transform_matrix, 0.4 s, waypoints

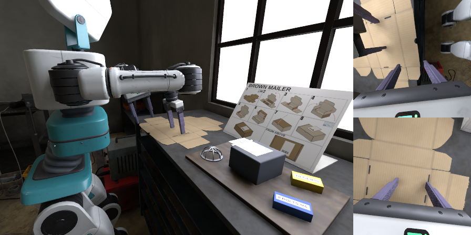R 488 -6 17, 21 1 -98, 6 -100 0, 94. L 345 114 64, 26 1 -97, -96 -4 -26, 80. Base. Camera 69 -731 324, 48 83 -28, 87 -49 1
right matrix: 0.975 0.063 0.212 0.488 0.061 -0.998 0.013 -0.006 0.213 0.001 -0.977 0.017; gripper: 0.094
left matrix: 0.046 -0.965 0.260 0.345 -0.999 -0.044 0.013 0.114 -0.001 -0.260 -0.966 0.064; gripper: 0.080
base: 0.000 0.000 0.000

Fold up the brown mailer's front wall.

right matrix: 0.978 0.044 0.206 0.470 0.043 -0.999 0.009 -0.006 0.206 0.000 -0.978 0.007; gripper: 0.095
left matrix: 0.043 -0.965 0.258 0.346 -0.999 -0.042 0.011 0.114 0.001 -0.258 -0.966 0.063
